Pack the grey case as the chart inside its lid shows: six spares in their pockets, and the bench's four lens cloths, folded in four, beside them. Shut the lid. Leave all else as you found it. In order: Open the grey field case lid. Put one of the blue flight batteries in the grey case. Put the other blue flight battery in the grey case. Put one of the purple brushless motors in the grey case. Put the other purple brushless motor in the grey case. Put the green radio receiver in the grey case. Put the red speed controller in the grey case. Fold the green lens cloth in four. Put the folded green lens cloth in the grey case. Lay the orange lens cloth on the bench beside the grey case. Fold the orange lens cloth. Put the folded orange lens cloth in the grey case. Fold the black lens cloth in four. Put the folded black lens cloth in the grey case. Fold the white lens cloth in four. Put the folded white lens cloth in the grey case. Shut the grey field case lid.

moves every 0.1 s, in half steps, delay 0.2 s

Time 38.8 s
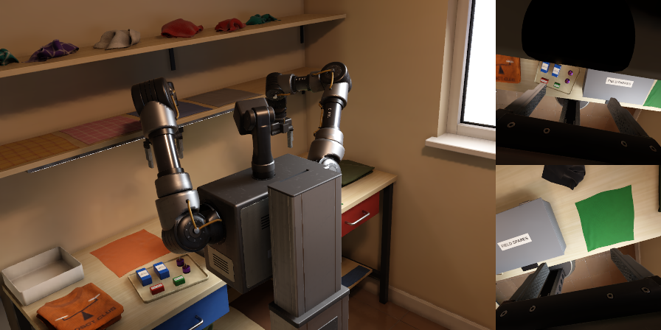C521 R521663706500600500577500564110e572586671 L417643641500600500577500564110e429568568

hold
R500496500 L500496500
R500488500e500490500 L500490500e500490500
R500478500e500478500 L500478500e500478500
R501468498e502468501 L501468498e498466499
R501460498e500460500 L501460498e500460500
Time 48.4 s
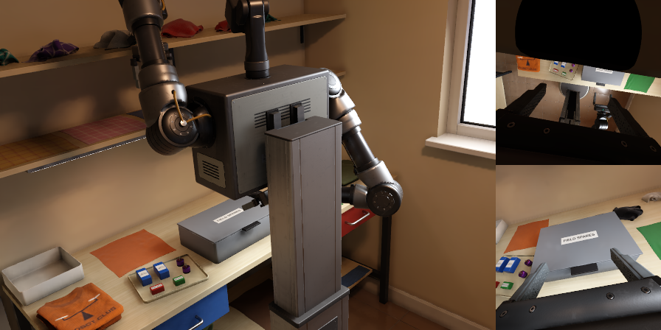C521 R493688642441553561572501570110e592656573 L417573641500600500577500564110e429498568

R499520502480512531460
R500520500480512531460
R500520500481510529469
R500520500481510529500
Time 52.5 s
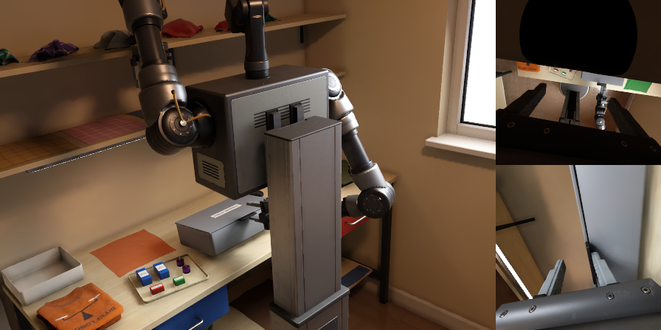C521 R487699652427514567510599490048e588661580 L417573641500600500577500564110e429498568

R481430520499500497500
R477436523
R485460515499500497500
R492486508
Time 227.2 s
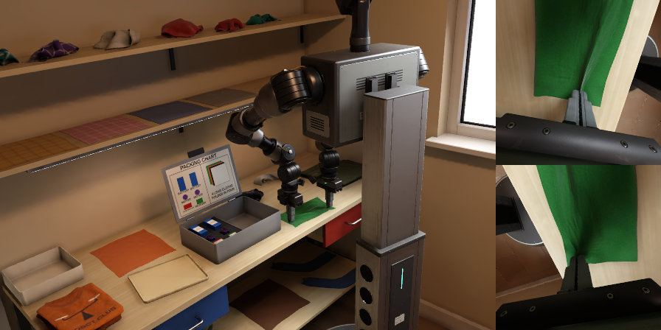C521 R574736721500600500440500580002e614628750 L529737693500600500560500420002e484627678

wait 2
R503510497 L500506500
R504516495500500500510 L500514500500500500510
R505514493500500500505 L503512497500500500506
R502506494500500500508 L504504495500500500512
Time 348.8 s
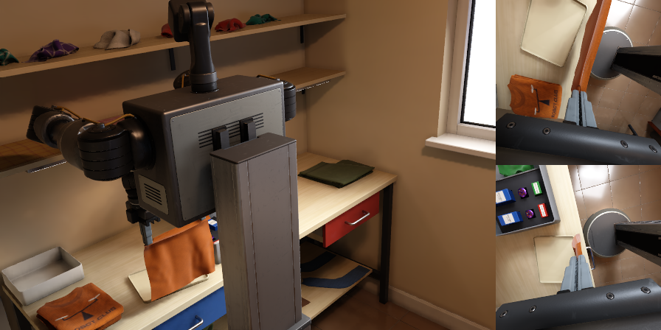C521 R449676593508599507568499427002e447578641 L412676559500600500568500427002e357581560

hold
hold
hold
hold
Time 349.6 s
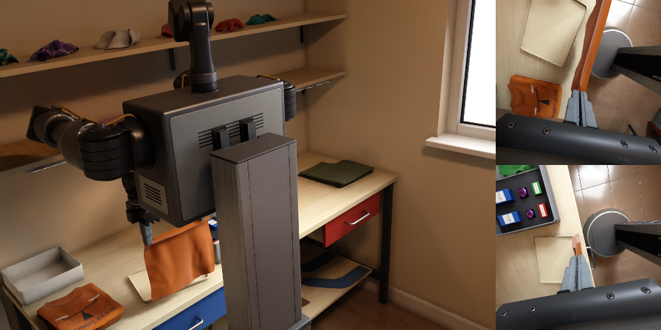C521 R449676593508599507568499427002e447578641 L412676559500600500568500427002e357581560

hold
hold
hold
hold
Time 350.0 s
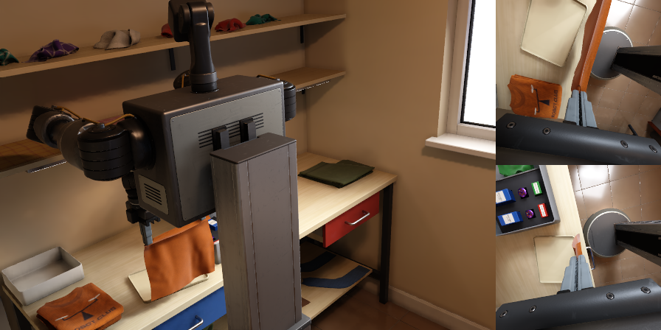C521 R449676593508599507568499427002e447578641 L412676559500600500568500427002e357581560

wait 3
B500500499
B500500495
B500500489
B500500481
B500500474
B500500468
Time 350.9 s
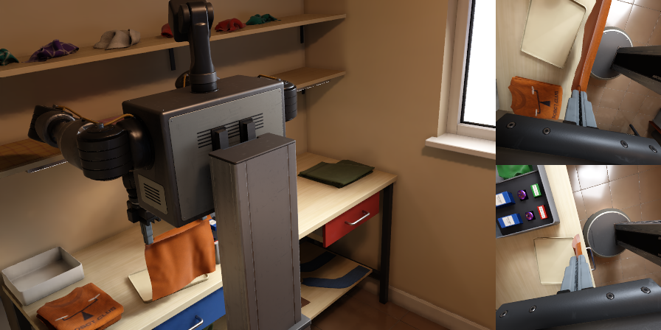C521 R450676593508599506567499426002e449578642 L413676560500600500567500425002e358581562

B500500462
B500500456
B500500450
L502500501 B500500445
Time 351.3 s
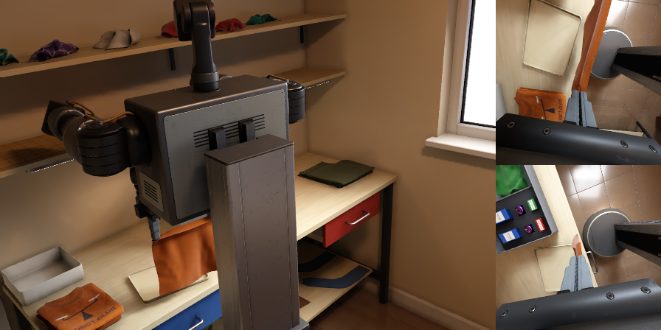C521 R459676596509599506559499419002e461578644 L417676567500600500558500419002e363581573

B500500439
R504500500 B500500435
B500500431
B500500426
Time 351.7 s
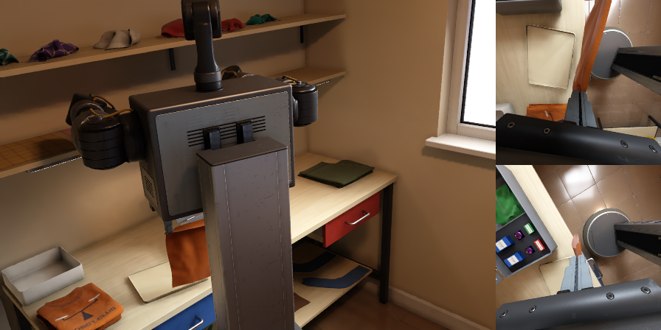C521 R472676598510599504544499410002e482578645 L427676576500600500544500410002e373581591

B500500423
B500500421
B500500420
L500498500500502500500 B500500416
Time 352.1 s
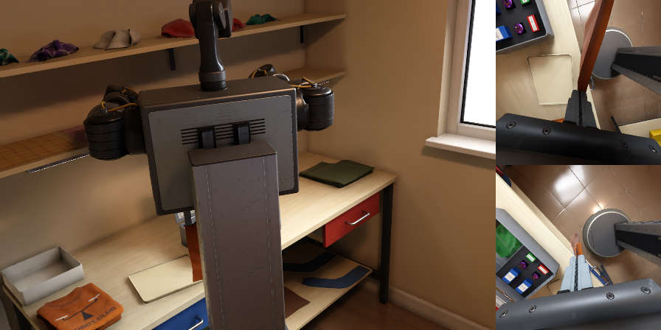C521 R491676597510599502523499403002e509578641 L441676586500600500522500403002e392581613

B500500415
L501500498 B500500416
B500500417
B500500417
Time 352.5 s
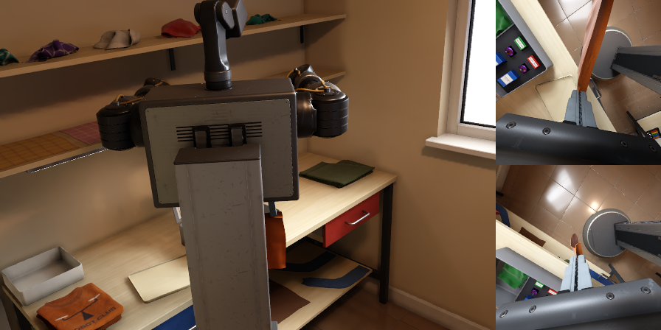C521 R510676591510599499497499400002e539578629 L460676593500600500496500400002e418580631

B500500417
B500500420
B500500422
B500500424
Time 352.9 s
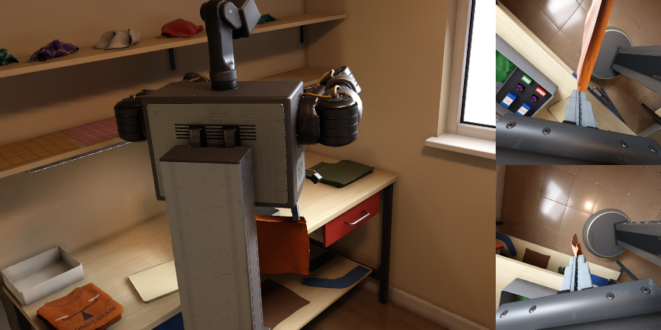C521 R528676581510599497473499404002e565578610 L479676595500600500472500404002e449581642

R500498500 B500500428
B500500433
B500500437
B500500442
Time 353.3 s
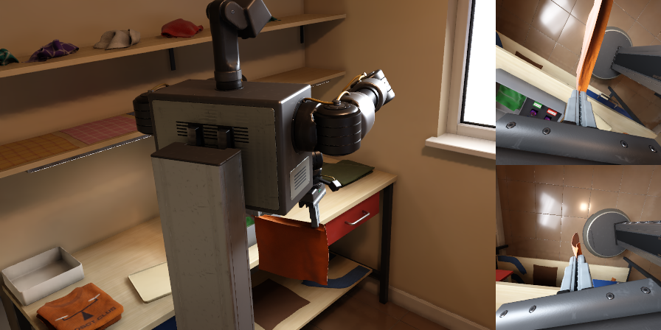C521 R541676568509599495452499412002e584578588 L497676593500600500451500413002e478581646

B500500447
L497500501 B500500453
B500500459
B500500465
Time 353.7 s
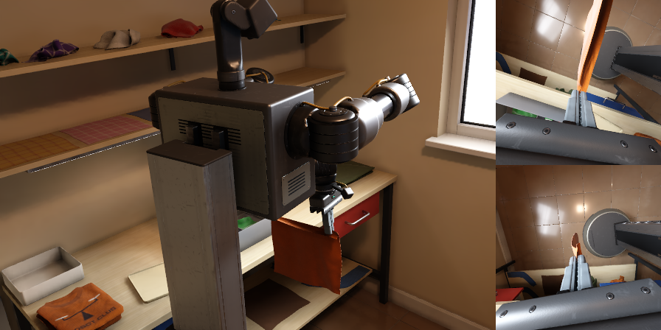C521 R548676557508599493437499422002e595578568 L509676589500600500437500423002e501581643

B500500471
B500500478
R499500502 B500500485
L497498501500498500500 B500500492
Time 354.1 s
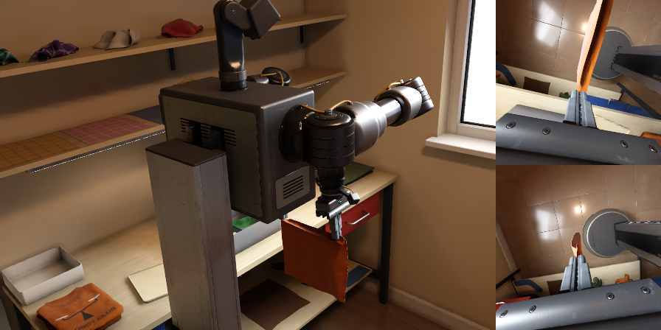C521 R552676549507599492430499429002e600578554 L516676585500600500429500430002e515581640

hold
hold
hold
hold
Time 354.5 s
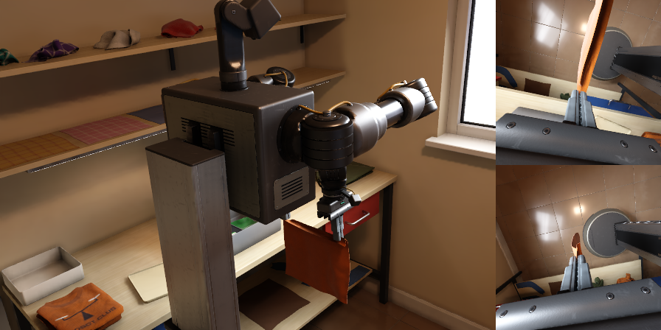C521 R553676548507599492428499430002e601578551 L517676584500600500428500430002e518580639

L500500500
hold
hold
hold
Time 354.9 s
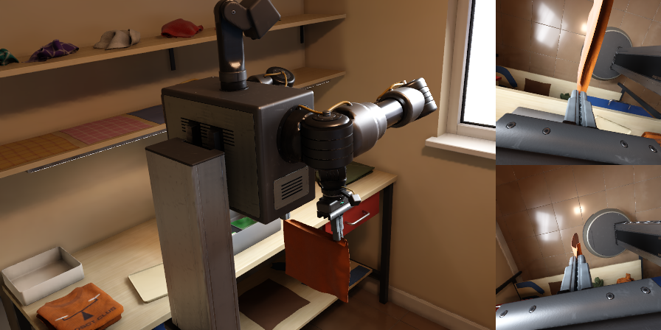C521 R552676548507599492428499430002e601578551 L517676584500600500428500430002e518580639

hold
B504500500
B510500500
B517500500
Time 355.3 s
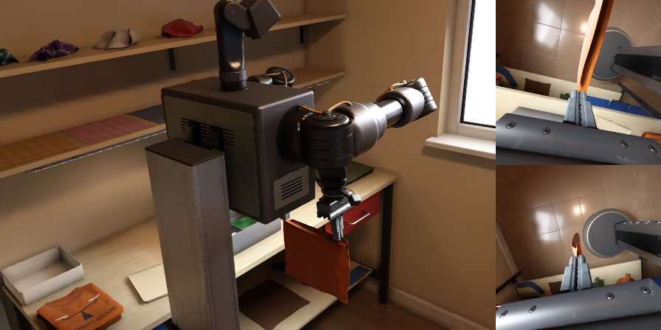C521 R552676548507599492428499430002e601578551 L517676585500600500428500430002e518581639

B524500500
B530500501
B536500501
B543500501
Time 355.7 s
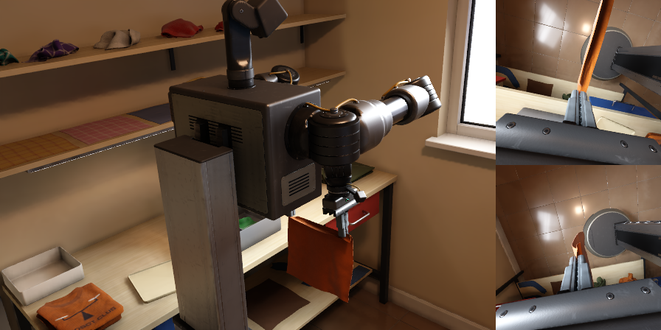C521 R558676554507599492428500430002e606578556 L523676590500600500428500430002e523581644

B549500501
B553500501
B557500501
B562500502
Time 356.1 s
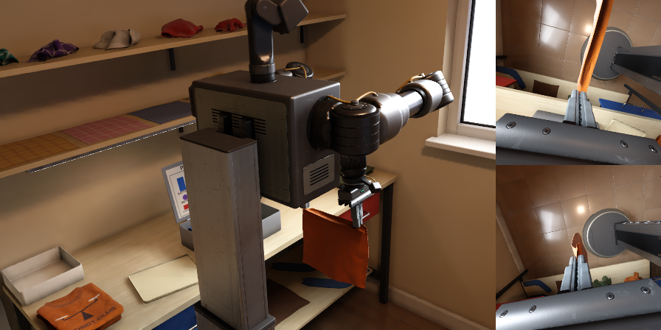C521 R572676567507599492429500430002e619578568 L537676603500600500428500430002e536580656

B565500502
B568500502
B570500502
B571500502
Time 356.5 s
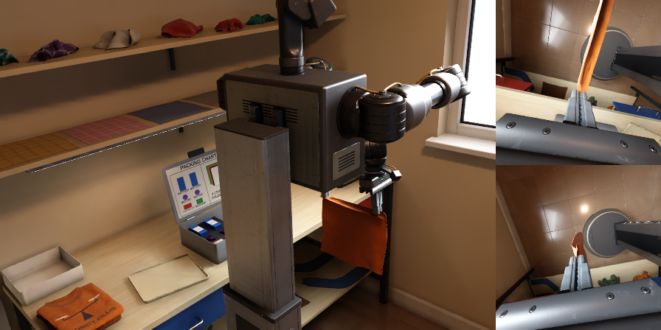C521 R592676586507599492429499430002e638578587 L557676623500600500429500430002e555581675

B570500501
R500500500 B570500501
B571500502
B569500502
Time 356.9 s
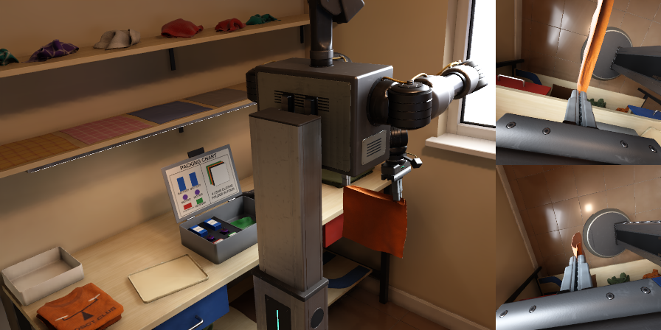C521 R615676608507599492429499429002e660578609 L579676644500600500429500430002e576581696

B567500502
B563500501
B559500501
L497498497 B555500501
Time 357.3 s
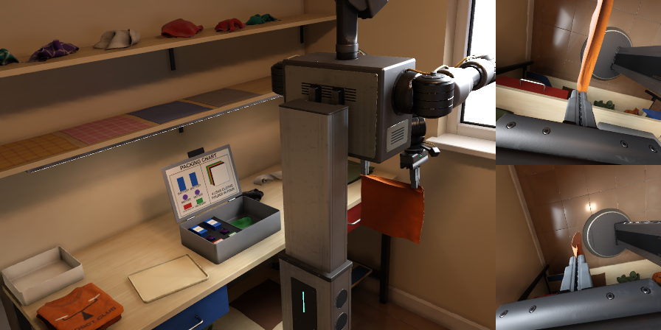C521 R636676630507599492430499429002e682578630 L601676665500600500429500429002e598581717

B551500501
B546500501
B540500501
B534500501
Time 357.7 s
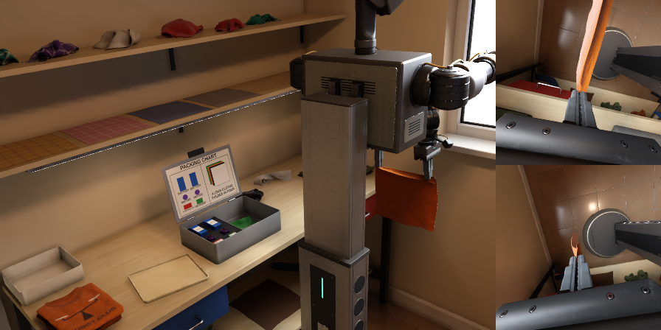C521 R653676646507599492430499429002e699578648 L617676681500600500430500429002e615580734

B528500501
B520500501
B513500500
B506500500
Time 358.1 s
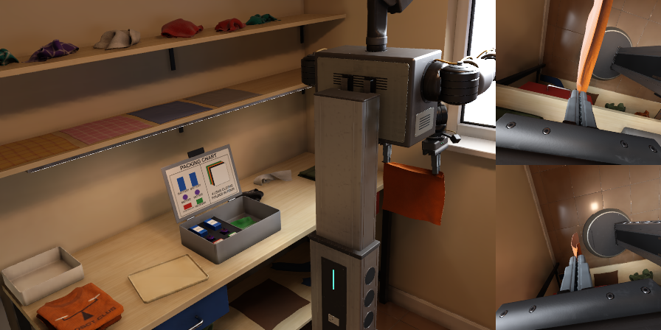C521 R663676656507599492430499429002e710578659 L627676692500600499430500429002e625580745

B502500502
B500500508
B500500516
B500500525
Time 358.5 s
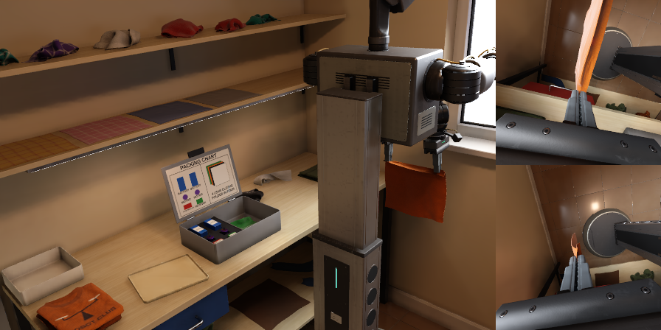C521 R664676658507599492430499428002e712578662 L628676693500600500430500428002e628580748

B500500532
B500500539
L497500501 B500500546
B500500552
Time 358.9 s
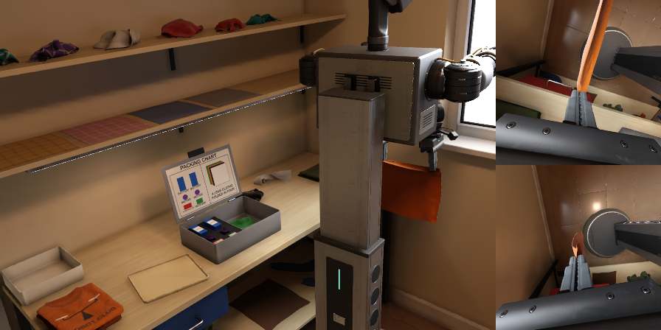C521 R662676664507599493436499423002e710578670 L623676696500600500436500423002e619580750

B500500559
R499500502 L497500501 B500500565
B500500569
B500500572
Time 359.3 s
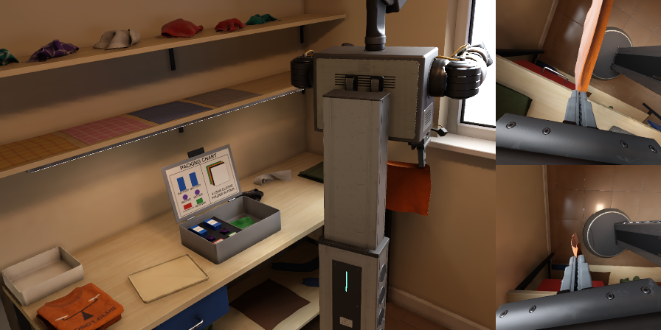C521 R654676675509599494450499413002e701578688 L611676700500600500450500414002e600580753

B500500577
B500500579
R499498497 B500500581
B500500583
